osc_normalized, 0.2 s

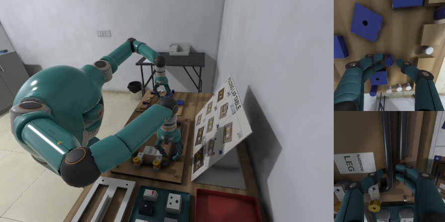R 548 -125 33, 0 1 -100, 100 -2 0, 28, tips 0 -23 145, 12 22 147, -12 22 147. L 409 364 36, 0 1 -100, -99 13 0, 28, tips 0 23 146, 12 -22 146, -12 -22 146. Base. Camera 647 -591 563, -18 82 -55, 98 19 -4

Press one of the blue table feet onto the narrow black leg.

[0.000, 0.000, 0.000, 0.000, 0.000, 0.000, 0.71, 0.000, 0.033, 0.000, 0.000, -0.030, -0.002, 0.000, -0.030, -0.002, 0.000, 0.000, 0.000, 0.000, 0.000, 0.000, 0.69, 0.000, -0.030, 0.003, 0.000, 0.028, -0.004, 0.000, 0.022, 0.002, 0.000, 0.000, 0.000]
